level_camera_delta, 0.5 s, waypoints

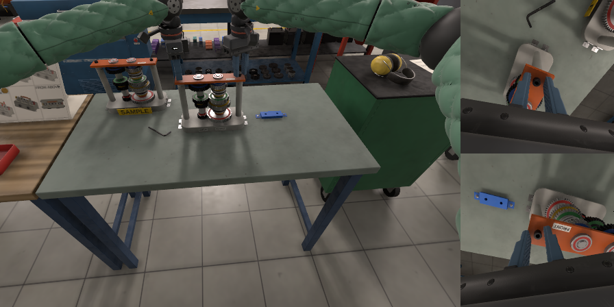R 35 362 745, 0 100 0, -84 0 -55, 23. L -177 361 725, 0 100 0, -28 0 96, 23. Base. Head -6 45. Camera 576, 0 72 69, 100 0 0

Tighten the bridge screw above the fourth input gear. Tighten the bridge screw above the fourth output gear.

R500501500500500500477 L501500501500500500477 B500500500
